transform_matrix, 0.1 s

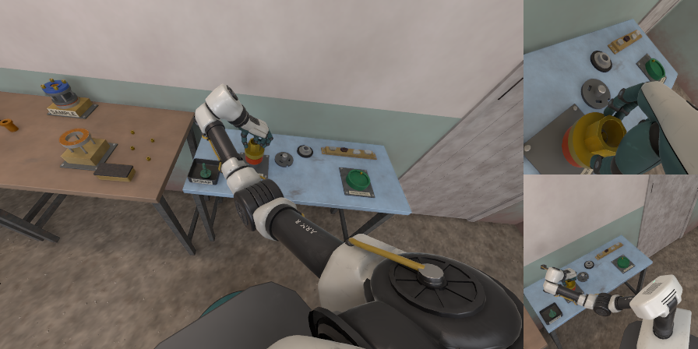R 597 -325 127, 0 0 -100, -27 -96 0, 51, tips 15 13 125, 24 79 126, 6 79 126, -10 41 57, -22 41 52. Base. Head -30 45. Camera 138 -43 655, 49 -35 -80, -49 -87 8
matrix: 0.962 -0.273 -0.004 0.597 -0.273 -0.962 0.004 -0.325 -0.005 -0.002 -1.000 0.127; gripper: 0.051; thumb: 0.015 0.013 0.125; index: 0.024 0.079 0.126; middle: 0.006 0.079 0.126; ring: -0.010 0.041 0.057; little: -0.022 0.041 0.052
base: 0.000 0.000 0.000
head: -0.525 0.787

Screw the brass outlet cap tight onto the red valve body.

matrix: 0.999 0.038 -0.005 0.597 0.038 -0.999 0.003 -0.325 -0.005 -0.003 -1.000 0.127; gripper: 0.053; index: 0.024 0.081 0.126; middle: 0.006 0.081 0.126; ring: -0.010 0.041 0.062; little: -0.021 0.040 0.057
